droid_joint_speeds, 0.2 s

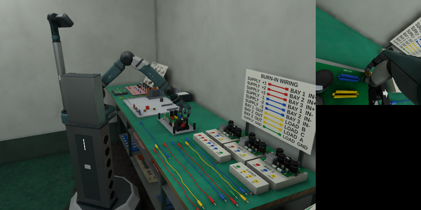R joints 76 37 98 8 2, 227 -603 877, 2 1 -100, 21 -98 0, 6, tips 14 31 124, 17 59 125, 6 45 62. Torso joints 581. Base. Camera -1330 -915 1527, 90 30 -33, 31 -95 -3

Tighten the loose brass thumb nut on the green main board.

[0.04, -0.03, 0.09, -0.09, 0.59, 1.00, 0.008, 0.001, -0.005, 0.000, 0.000, 0.000, 0.000, 0.000, 0.000, 0.000, 0.000, 0.000, 0.00]
